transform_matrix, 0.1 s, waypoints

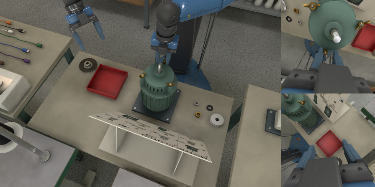R 395 -373 302, 33 38 -87, 75 -67 0, 80. L 384 -86 244, 0 0 -100, -5 -100 0, 30. Base. Camera 938 -45 914, -49 -13 -86, -20 98 -3
right matrix: 0.576 0.747 0.332 0.395 0.646 -0.665 0.375 -0.373 0.501 -0.002 -0.865 0.302; gripper: 0.080
left matrix: 0.999 -0.046 -0.003 0.384 -0.046 -0.999 -0.001 -0.086 -0.003 0.001 -1.000 0.244; gripper: 0.030
base: 0.000 0.000 0.000

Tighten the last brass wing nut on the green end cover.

right matrix: 0.576 0.747 0.333 0.394 0.646 -0.665 0.375 -0.373 0.502 -0.001 -0.865 0.303
left matrix: 0.998 -0.061 0.000 0.384 -0.061 -0.998 -0.001 -0.080 0.000 0.001 -1.000 0.242
